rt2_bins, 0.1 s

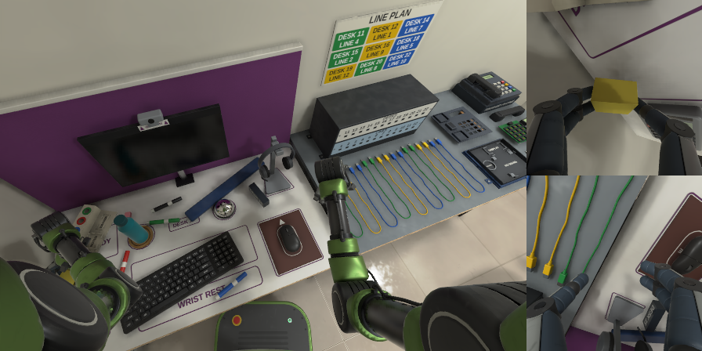R 552 -235 885, 0 -1 -100, -81 59 -1, 72, tips 0 -45 145, 12 44 147, -12 44 147. L 256 663 807, -38 49 -79, -27 -87 -41, 46, tips 0 31 145, 12 -32 146, -12 -32 146. Base. Head 0 57. Camera 104 2 1689, 54 0 -84, 0 -100 0

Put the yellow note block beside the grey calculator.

0 128 128 128 128 128 128 107 128 128 128 128 128 128 128 128 128 121 131 129 126 139 94 192 128 128 128 128 128 128 128 128 128 128 128 128 128 128
